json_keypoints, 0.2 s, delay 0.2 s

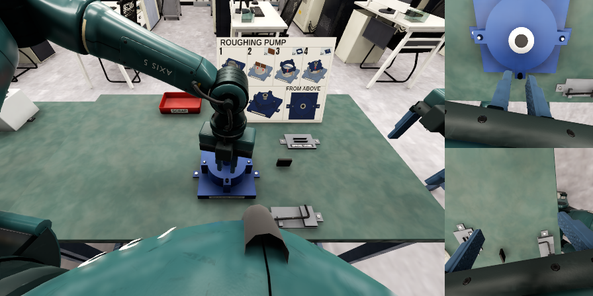R 407 -338 195, 0 0 -100, -99 -17 0, 110. L 367 47 116, -1 0 -100, -4 -100 0, 22. Base. Head 10 49. Camera 106 13 486, 65 11 -75, 17 -99 0
{"right": {"points": [406.4, -337.9, 315.1, 470.8, -327.0, 195.4, 343.1, -348.6, 194.9]}, "left": {"points": [368.7, 46.9, 236.3, 366.0, 26.4, 116.3, 367.9, 68.3, 116.4]}, "base": [0.0, 0.0, 0.000], "head": [0.170, 0.852]}

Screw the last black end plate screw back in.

{"right": {"points": [406.8, -337.8, 315.0, 471.4, -326.9, 195.2, 343.2, -348.6, 194.7]}, "left": {"points": [356.0, 44.9, 215.5, 369.8, 31.2, 95.3, 338.5, 59.1, 95.8]}, "base": [-0.2, -0.1, 0.000], "head": [0.170, 0.851]}
